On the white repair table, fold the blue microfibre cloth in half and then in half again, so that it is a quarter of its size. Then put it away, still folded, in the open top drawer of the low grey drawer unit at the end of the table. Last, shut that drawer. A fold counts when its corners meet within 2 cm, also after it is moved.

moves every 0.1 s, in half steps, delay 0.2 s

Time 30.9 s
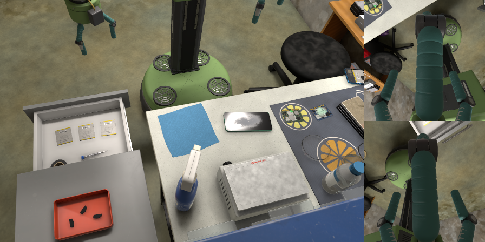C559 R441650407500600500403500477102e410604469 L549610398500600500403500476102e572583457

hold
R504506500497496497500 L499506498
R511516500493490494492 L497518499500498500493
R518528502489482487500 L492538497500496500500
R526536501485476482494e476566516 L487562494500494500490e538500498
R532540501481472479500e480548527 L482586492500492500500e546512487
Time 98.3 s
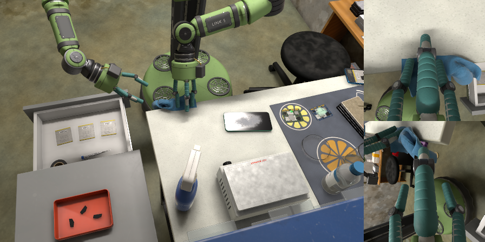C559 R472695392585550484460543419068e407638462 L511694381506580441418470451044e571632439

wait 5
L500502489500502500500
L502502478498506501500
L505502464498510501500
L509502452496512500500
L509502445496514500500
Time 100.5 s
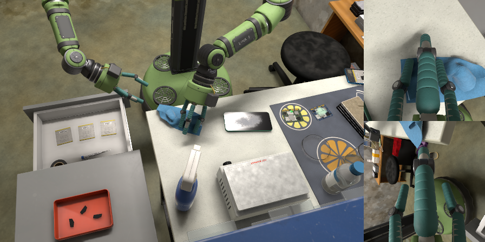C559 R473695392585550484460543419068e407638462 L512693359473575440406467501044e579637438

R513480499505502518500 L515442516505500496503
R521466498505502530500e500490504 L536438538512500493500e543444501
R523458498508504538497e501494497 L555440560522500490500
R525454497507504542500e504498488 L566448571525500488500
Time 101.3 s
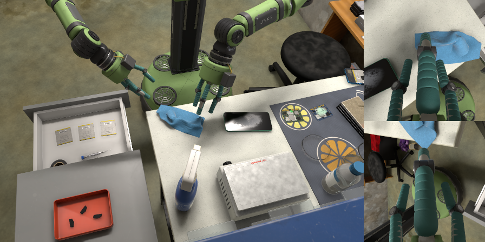C559 R478686391567574487447534423065e408636460 L523677370476584452404473501047e592623439

R525486503503480535500 L533494552537474490500
R526492505503476535500 L533494552537474490500
R528494506503474535500 L533494552537474490500
R529494508502474538500 L533494552537474490500
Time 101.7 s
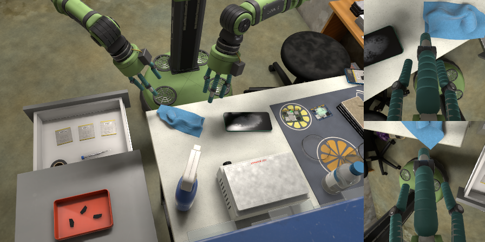C559 R483681392547588493445523420065e413639450 L531674380487594468403481484047e594618440

R529494508503474537500 L532494550535476491500
R531494508503474535500 L528494545531478492500
R531494508503476535500 L522496536525482493500
R526494507502478533500 L513498523
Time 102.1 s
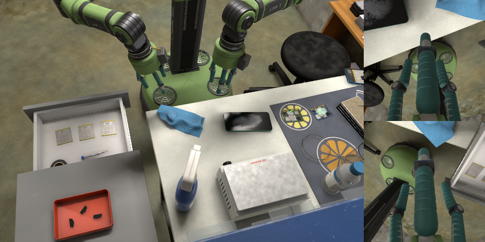C559 R488680393526597500455513412065e422641438 L537672389496599489407492465047e592617440

R521494505502480529500 L504498511506496498500
R514496503500486517500 L501500504502498499500
L500500500
hold
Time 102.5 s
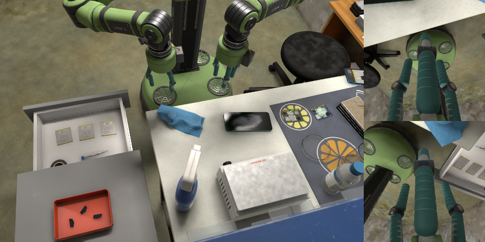C559 R493679394505600505466506406065e433640428 L540672394500600499410500457047e592617440

R500502500500500500500
hold
R502502499
R509504495 L505498507
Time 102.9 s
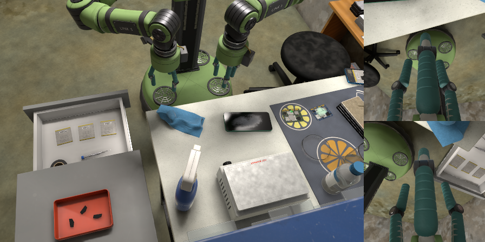C559 R494679394502600505469505405065e435640427 L540672394500600500410500457047e592617440

R517510489500502500494 L509496518
R538518477500504500500 L520494535e541484512
R556528466500506500488 L527492549
R572534458500506500500e568506466 L534492560
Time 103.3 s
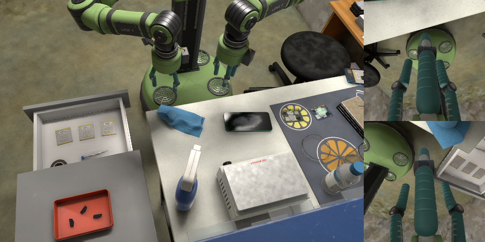C559 R495680393502600505468505405064e437641426 L540672395500600500410500457047e594616441

R576540452500506500500 L534490560
R565540456 L527492548
R547542465498504501500 L517494532
R524542478 L506498517
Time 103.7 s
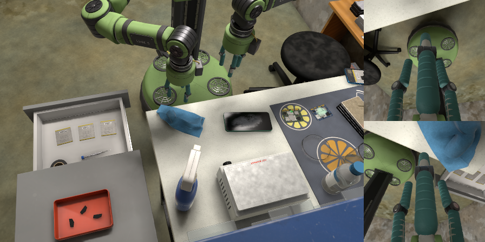C559 R507685386502600505465506407052e448642420 L546670405500600499410500457047e604613444

R508540486499502498497
R500534494499500498500 L501500502
R499524496499502498500
R499512492500512500500
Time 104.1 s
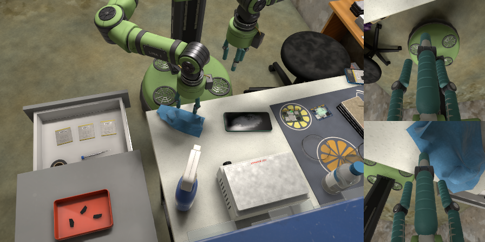C559 R513693381501600505463505407049e455645418 L548669409500600500410500457047e608613445

R500504483500524500500
R499506475500534500500
R499506470500538500500
R499506468500542500500
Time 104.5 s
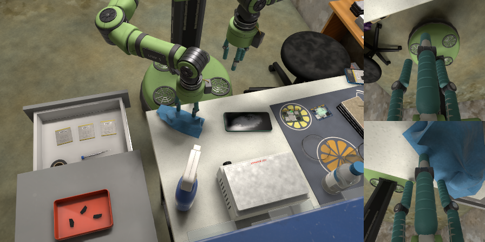C559 R513695379502600505457505410049e455646418 L548669410500600500410500457047e608613445

R499506468500542500500
R499506468500544500500
R499506468500544500500
R494506468500544500500
